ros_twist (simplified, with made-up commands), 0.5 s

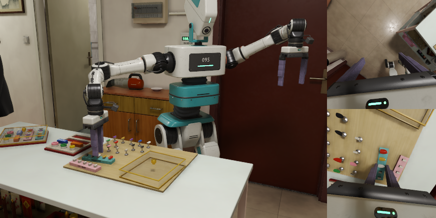R 327 -651 51, 0 0 -100, 72 -69 0, 29. L 521 235 313, 0 0 -100, 0 -100 0, 128. Base. Camera 1497 -923 538, -87 43 -25, 44 90 0

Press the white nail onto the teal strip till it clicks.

right_twist: {linear: {x: 0.000, y: 0.000, z: -0.006}, angular: {x: 0.00, y: 0.00, z: 0.00}}
right_gripper: {position: 0.000}
left_twist: {linear: {x: 0.000, y: 0.000, z: 0.000}, angular: {x: 0.00, y: 0.00, z: 0.00}}
left_gripper: {position: 0.128}
cmd_vel: {linear: {x: 0.000, y: 0.000}, angular: {z: 0.000}}
